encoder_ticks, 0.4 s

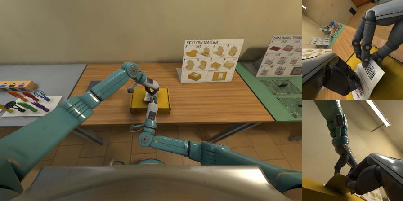R joints 28 4 -81 78 -80 -91 119, 471 -5 111, 93 -3 -37, 34 -33 88, 0, tips 16 41 123, 21 51 125, 4 52 124. L joints 57 11 -54 69 68 -66 -53, 534 -8 94, 16 -1 -99, 0 100 -1, 0, tips 12 -40 123, 22 -46 124, 3 -51 125. Torso joints 347. Base. Head 0 55. Camera 127 0 592, 58 0 -82, 0 -100 0
2365,2098,1127,2939,1135,1010,3400,0,16,41,123,21,51,125,4,52,124,2701,2171,1429,2833,2827,1299,1440,0,12,-40,123,22,-46,124,3,-51,125,347,0,0,2048,2047,2671

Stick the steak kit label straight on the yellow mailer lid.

2367,2097,1128,2935,1137,1012,3402,0,16,51,119,20,43,122,4,50,123,2687,2178,1423,2848,2826,1294,1445,0,18,-70,109,20,-32,116,4,-41,120,346,0,0,2048,2047,2671
